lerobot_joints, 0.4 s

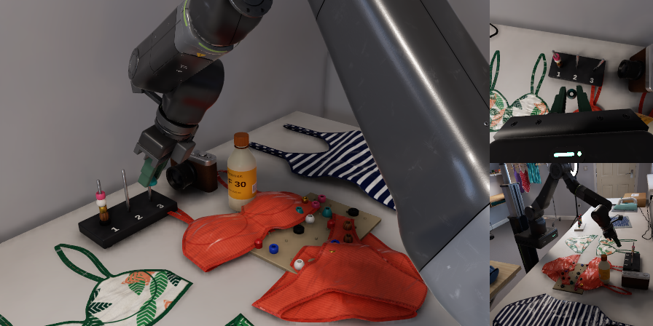R joints 3 55 63 23 38 136, 764 -48 135, 45 21 -87, 43 -90 0, 20. Torso joints 457. Base. Camera 77 274 526, 70 -55 -45, -62 -78 -1
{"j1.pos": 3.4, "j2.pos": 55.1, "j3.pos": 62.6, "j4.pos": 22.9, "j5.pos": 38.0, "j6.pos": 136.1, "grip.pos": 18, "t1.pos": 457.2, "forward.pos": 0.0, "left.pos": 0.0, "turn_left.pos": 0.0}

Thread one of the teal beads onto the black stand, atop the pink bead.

{"j1.pos": -1.9, "j2.pos": 58.5, "j3.pos": 54.0, "j4.pos": 17.3, "j5.pos": 40.5, "j6.pos": 146.7, "grip.pos": 0, "t1.pos": 457.2, "forward.pos": 0.2, "left.pos": 0.1, "turn_left.pos": 0.0}
